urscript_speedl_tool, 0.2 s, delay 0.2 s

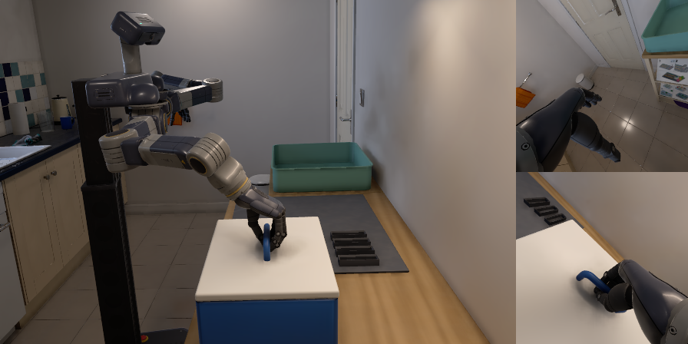R 1 413 915, -1 100 0, 99 1 12, 0, tips 15 44 122, 23 50 124, 4 47 123, -12 51 120, -25 51 108. L -396 340 2219, 0 100 0, -59 0 -81, 96, tips 15 12 123, 21 -106 124, 4 -106 125, -13 -107 122, -28 -104 102. Base. Camera 612, -1 27 96, 100 4 0

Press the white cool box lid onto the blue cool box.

speedl(in_tool([0.003, 0.002, 0.031, 0.00, -0.01, 0.00]), a=5) # right
rq_move(254) # right
set_thumb([0.000, 0.000, 0.000]) # right
set_index([0.000, 0.000, 0.000]) # right
set_middle([0.000, 0.000, 0.000]) # right
set_ring([0.000, 0.000, 0.000]) # right
set_little([0.000, 0.000, 0.000]) # right
speedl(in_tool([-0.004, 0.000, 0.001, 0.00, 0.00, 0.00]), a=5) # left
rq_move(0) # left
set_thumb([0.000, 0.000, 0.000]) # left
set_index([0.000, 0.000, 0.000]) # left
set_middle([0.000, 0.000, 0.000]) # left
set_ring([0.000, 0.000, 0.000]) # left
set_little([0.000, 0.000, 0.000]) # left
set_base([0.000, 0.000, 0.00])
